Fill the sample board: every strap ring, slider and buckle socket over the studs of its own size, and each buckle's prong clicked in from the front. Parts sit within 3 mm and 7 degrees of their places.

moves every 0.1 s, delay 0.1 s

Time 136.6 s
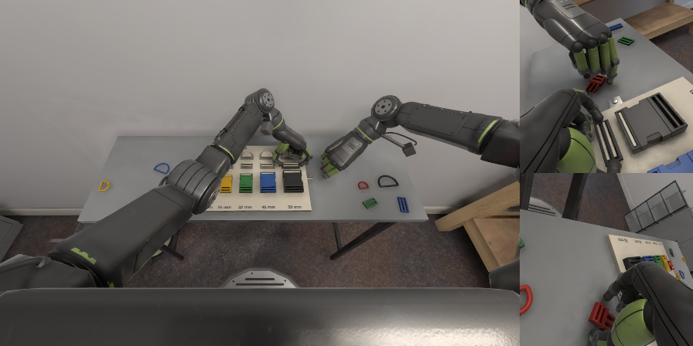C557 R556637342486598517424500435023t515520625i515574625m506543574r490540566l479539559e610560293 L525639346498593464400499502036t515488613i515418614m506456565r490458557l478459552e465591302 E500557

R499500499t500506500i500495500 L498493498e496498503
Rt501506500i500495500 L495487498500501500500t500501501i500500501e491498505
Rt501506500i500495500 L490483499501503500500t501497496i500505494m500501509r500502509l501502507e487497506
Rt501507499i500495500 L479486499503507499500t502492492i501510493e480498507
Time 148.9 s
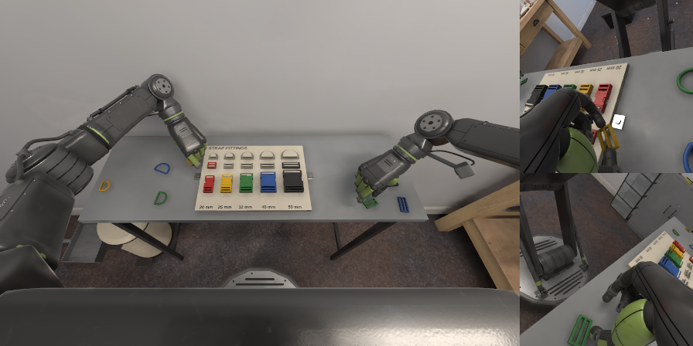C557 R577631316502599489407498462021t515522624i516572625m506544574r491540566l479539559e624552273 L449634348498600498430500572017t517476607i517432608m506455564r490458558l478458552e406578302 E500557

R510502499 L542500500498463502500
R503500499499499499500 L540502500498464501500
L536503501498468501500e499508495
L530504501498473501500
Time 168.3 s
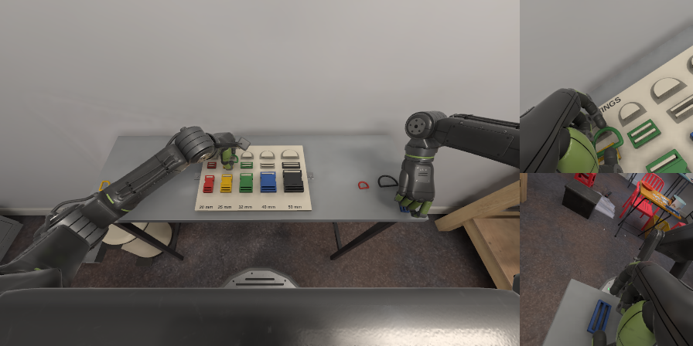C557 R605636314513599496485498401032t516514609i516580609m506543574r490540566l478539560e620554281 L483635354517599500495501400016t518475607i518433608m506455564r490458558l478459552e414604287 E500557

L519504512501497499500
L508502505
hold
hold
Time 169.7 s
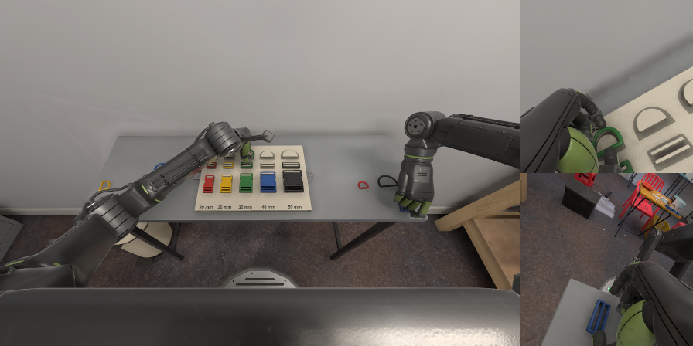C557 R605636314513599496485498401032t516514609i516580609m506543574r490540566l478539560e620554281 L491637359518598501499501400016t518475607i518433608m506455564r490458558l478459552e419604290 E500557

L497499500499501498500
L498501499499501498500
L498501500
L498502499
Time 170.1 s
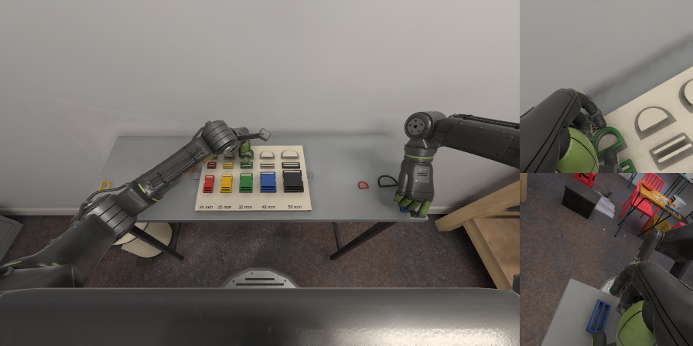C557 R605636314513599496485498401032t516514609i516580609m506543574r490540566l478539560e620554281 L490637359520598499498499400016t518475607i518433608m506455564r490458558l478459552e418604289 E500557

L499503499
L499503499
L500502499500500500500
L500501499
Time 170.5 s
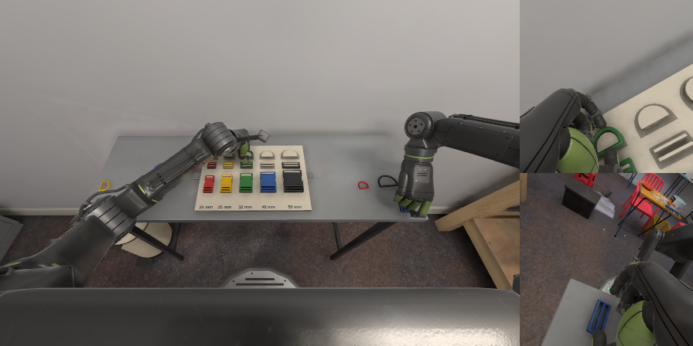C557 R605636314513599496485498401032t516514609i516580609m506543574r490540566l478539560e620554281 L490639359520598499498499400016t518475607i518433608m506455564r490458558l478459552e418605289 E500557

hold
L499500499
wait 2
R498502500 L499501499i500502499
R498506500 Lt499500500i500501500
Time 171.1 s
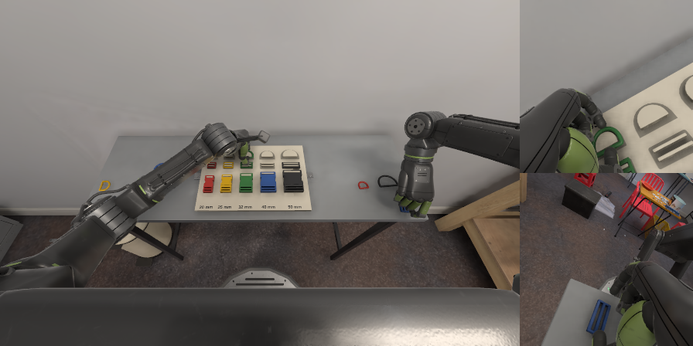C557 R605636314513599496485498401032t516514609i516580609m506543574r490540566l478539560e620554281 L490639359520598499498499400016t518475607i518433608m506455564r490458558l478459552e418605289 E500557

R498511500 L499502499t500502500i500498500
R499514500 L499501499t500505501i500496500
R499512499 L499498499
R499507499t500504497i500495498 L499494498t499504501
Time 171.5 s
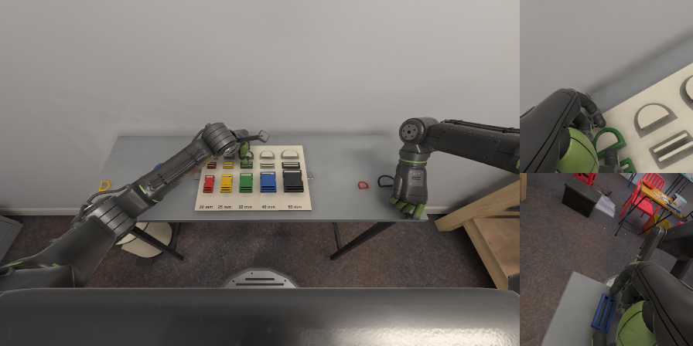C557 R604642315514599496485498401032t516515608i516580609m506543574r490540566l478539560e618557283 L490639359520598498498499400021t518478607i517429609m506455564r490458558l478459552e418605289 E500557

R499505498t500505498i501495498 L496489498t499502500
L491485498501501500500t499503499i499495499m500501503r500500502l500500502
Rt499501500i500501500 L479488496500503501500t499502499i499496499m500500506r500501504l500500503
Rt499503500i500498500m500500498r500500499l501501498 L465492494500505501500m500500506l501502505
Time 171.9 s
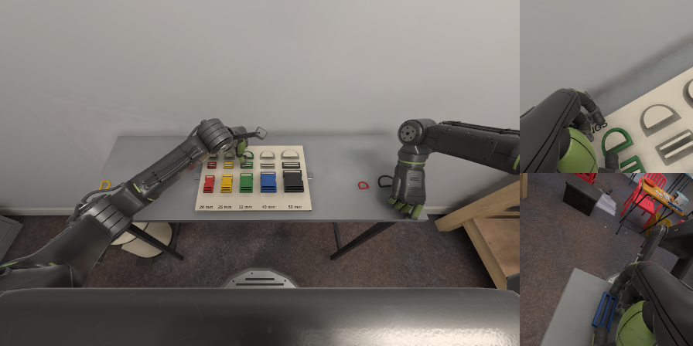C557 R604642315514599497485499401027t517518606i516577608m506543574r490540566l478539560e619557283 L487635358520598499496499400025t517481607i517426608m506456566r490458559l478459553e416604289 E500557

Rm500500497r500500497 L450496491501508501500m500500506
Rt499505499i500495498m500500497l501500497 L438498489501509501500m500501505r500500502
Rm500500497r500500497l501500497 L432500487500510501500r500500502l500500502
Rm500500497r500500497 L430500487500511501500r500500502l500500502e447469467
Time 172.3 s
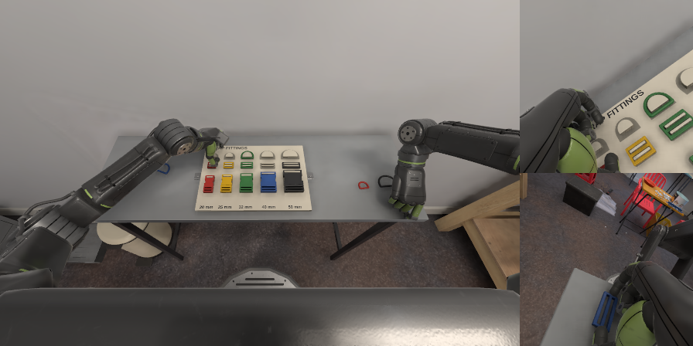C557 R604642315514599497485499401027t517518606i516577607m506543570r490540563l479539556e619557283 L460634354517598497483500402026t517481606i516425608m506456574r490459563l479461558e393596277 E500557

Rm500500497l500500498 L431501488501510501500r500500502e453465466
R500501497i500496500m500500497r500500497l500500498 L433502488501510501500r500500502
L441505489501509501500
R500499498t500504500m500500497r500501498l500501498 L451507491501507500500
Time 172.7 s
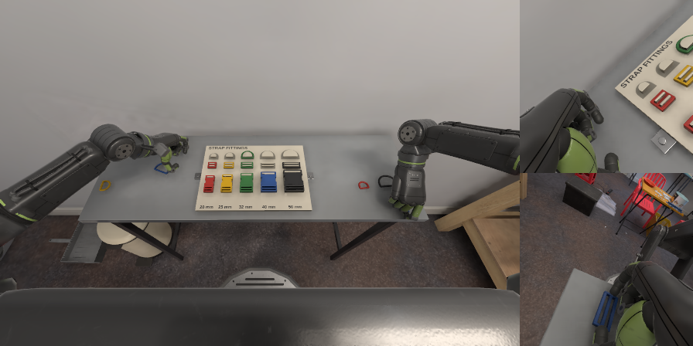C557 R605642315514599497485499401026t517519606i516577608m506544567r490540560l479539554e619557283 L434635350515599497469501405026t517481606i516425608m506457574r490459565l479461559e379585266 E500557

R500494498 L466506494501505500500
R500488499 L479503496
R494482502500502500500i501496499m500501499r500501499l500501499 L491501497500501501500
R486478504500506500500e499490503 L497500499
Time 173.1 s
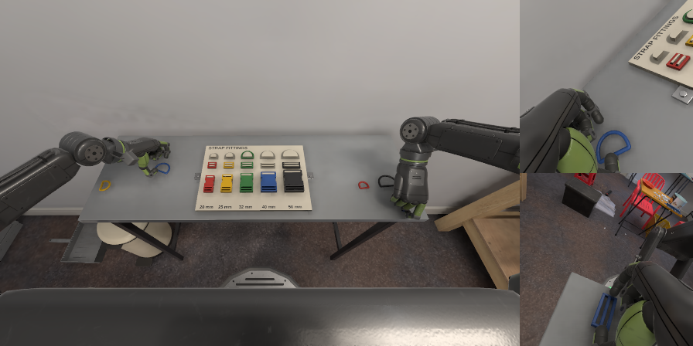C557 R603638315513599496484498401026t517519607i516577608m507544565r490541558l478541553e620556282 L421638348514599497463503407026t517481606i516425608m506457574r490459565l479461559e372577259 E500557

R472481509500512498500
R459488513499517497500
R446494518499522497500
R437498521499526497500e475507528
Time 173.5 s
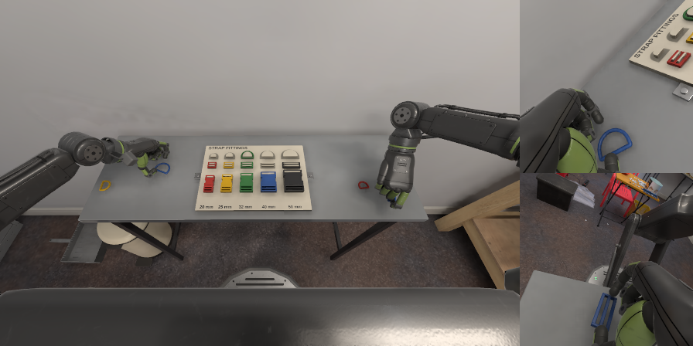C557 R590633320515599493465499406026t517519607i516577608m506544564r490542558l478541552e617555287 L421638348514599497463502407026t517481606i516425608m506457574r490459565l479461559e373577259 E500557

R434499522499527497500e472506529
R434499522498527497500e471506526
R434499522498528498500e471508523
R434499522498528498500e470508521
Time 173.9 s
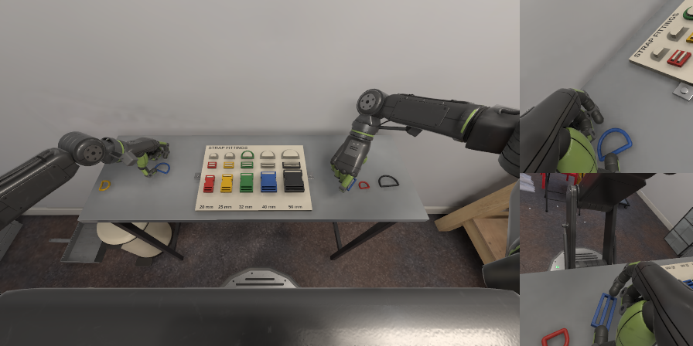C557 R561632329516597483431499428026t517519607i516577608m506544564r490542558l478541552e605557298 L421638348514599497463502407026t517481606i516425608m506457574r490459565l479461559e373577259 E500557

R434499523498528498500e468507521
R434499523498528498500e468507518
R434500523498528499500e468508515
R437502522498527500500e467508514
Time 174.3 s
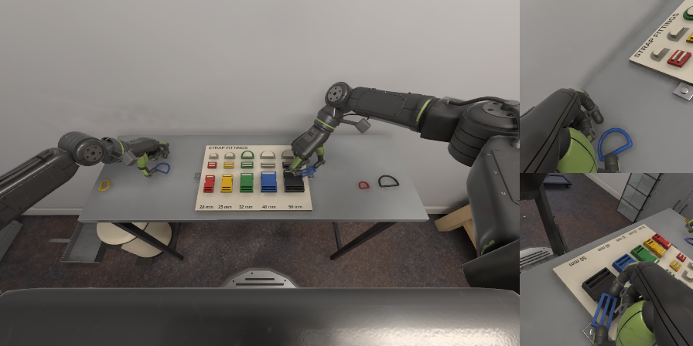C557 R528632341509596472406499467026t517519607i516577608m506544564r490542558l478541552e588561309 L421638348514599497463502407026t517481606i516425608m506457574r490459565l479461559e373577259 E500557

R445505519498524500500e470508511
R455506516498520500500e473507508
R469505511499514500500
R482503507501509500500
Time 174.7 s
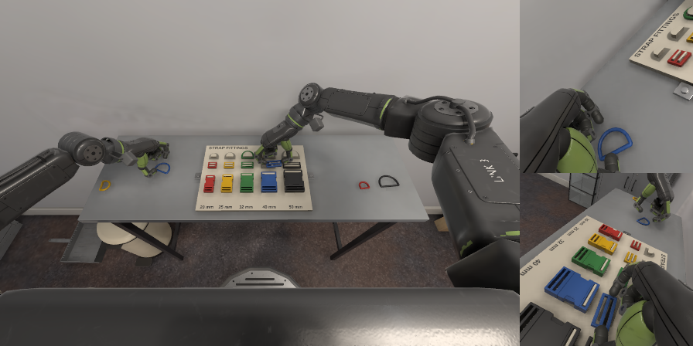C557 R508634347500594466400499496026t517519607i516577608m506544564r490542558l478541552e576564313 L421638348514599497463502407026t517481606i516425608m506457574r490459565l479461559e373577259 E500557

R493501503501505500500
hold
hold
hold
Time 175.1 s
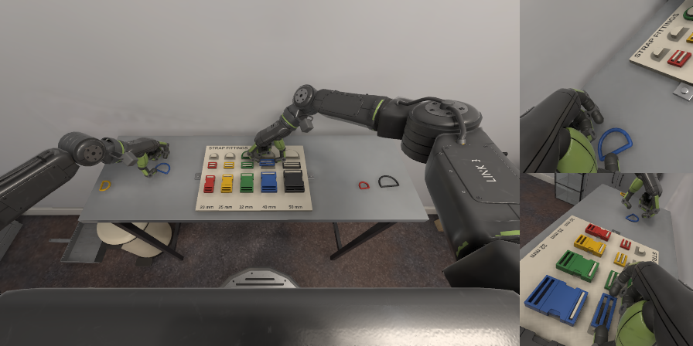C557 R505635348499594467400499501026t517519607i516577608m506544564r490542558l478541552e575564313 L421638348514599497463502407026t517481606i516425608m506457574r490459565l479461559e373577259 E500557

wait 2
R502499499 L502498499
R503499499 L503498499
hold
Rt501504499i500496499 L501499499500501500500
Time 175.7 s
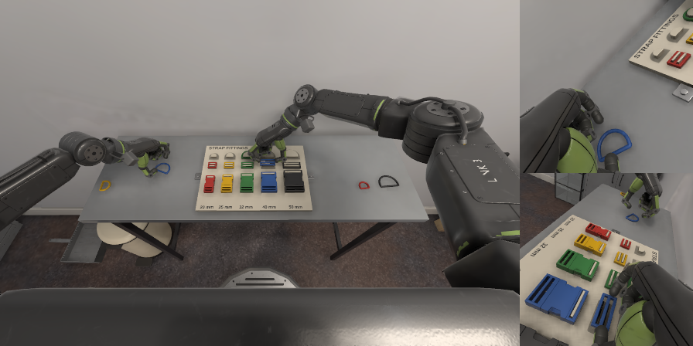C557 R506635349499594467400499501026t517519607i516577608m506544564r490542558l478541552e575564313 L421638348514599497463502407026t517481606i516425608m506457574r490459565l479461559e373577259 E500557

hold
hold
R501500499499500501500 L501498499
R501501499498500501500
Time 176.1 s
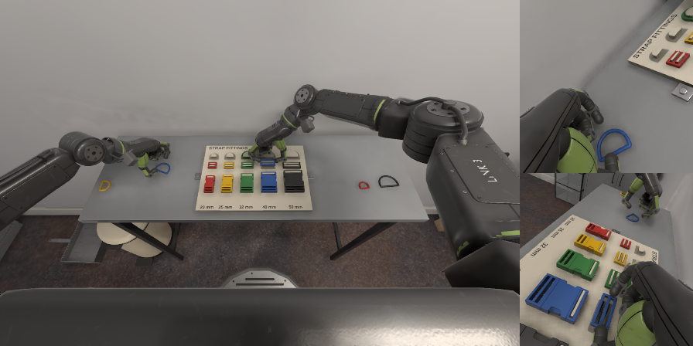C557 R506635349499594467400499501026t518519607i516576608m506544564r490542558l478541552e575564313 L421638348514599497463502407026t517481606i516425608m506457574r490459565l479461559e373577259 E500557

R502501499497499501500
R501501499
R501502498
R501502499
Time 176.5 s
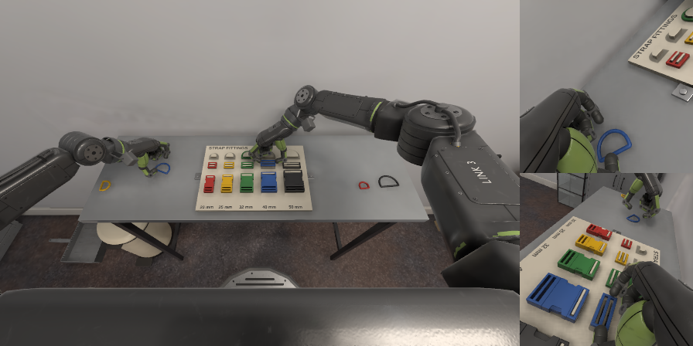C557 R506636348498593464400498500026t518519607i516576608m506544564r490542558l478541552e574566313 L421638348514599497463502407026t517481606i516425608m506457574r490459565l479461559e373577259 E500557

R501502499
R501503499
R501503499
R500502499
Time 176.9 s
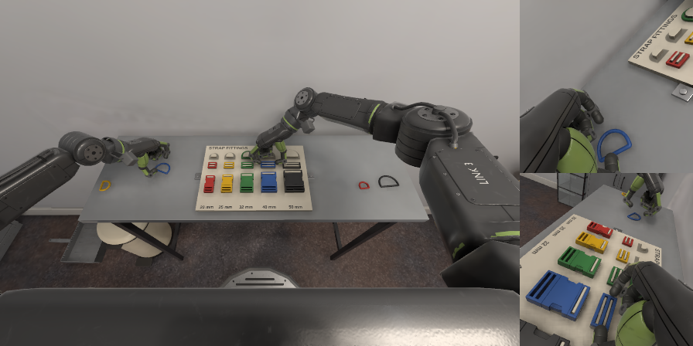C557 R506638348498593464400498500026t518519607i516576608m506544564r490542558l478541552e573567313 L421638348514599497463502407026t517481606i516425608m506457574r490459565l479461559e373577259 E500557

R500501499
hold
hold
hold
R501500499 L502502499
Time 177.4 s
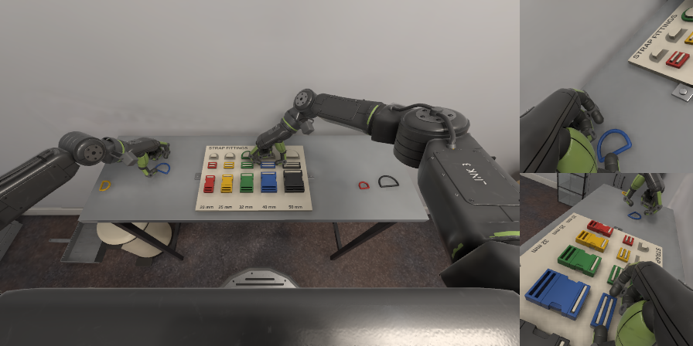C557 R506638348498593464400498500026t518519607i516576608m506544564r490542558l478541552e573568313 L421638348514599497463502407026t517481606i516425608m506457574r490459565l479461559e373577259 E500557

R501501499t500503499i500497499 L503505499500499500500
R501501499t500501500i500499500 L502509499
Rt499499500i500501500 L501512499
Rt499497501i499503501 L501511499
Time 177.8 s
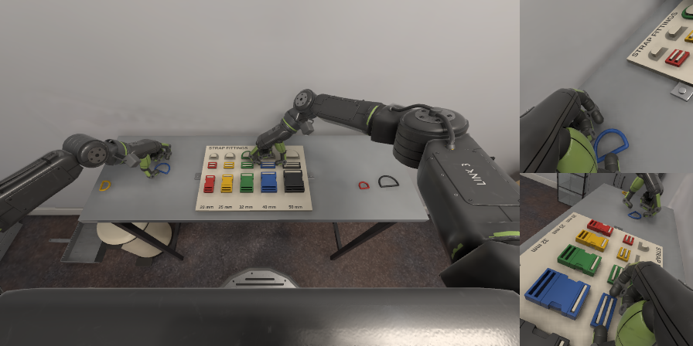C557 R506639349498593464400498500027t518519607i516576608m506544564r490542558l478541552e573568313 L422641348514599497463502407026t517481606i516425608m506457574r490459565l479461559e374579259 E500557

L502506500t500495500i500505500
R501497499i500502501 L501502500
R502494499 Li500505500
R505489499500503501500 Li501505500
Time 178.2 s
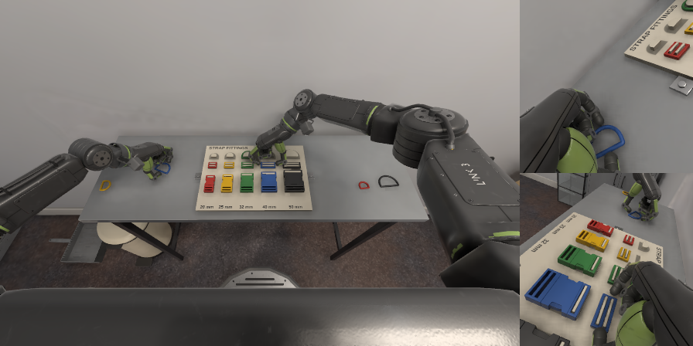C557 R506638349498593464400498500030t517516608i516579609m506544564r490542558l478541552e573568313 L422643348514599497463502407022t517480606i517428608m506457574r490459565l479461559e374580260 E500557

R510486497500506501500t500506499i501495499m500499510r500498508l501498508 Li501505500
R524488494502512500500t499503499 Lt500499501i501505500
R539493491503521499500t500506499e557482479 Lt499500500i500501499
R556497486505531499500i500495499e572476465 Lt499498499i500502498m500500497r500500497l500500498
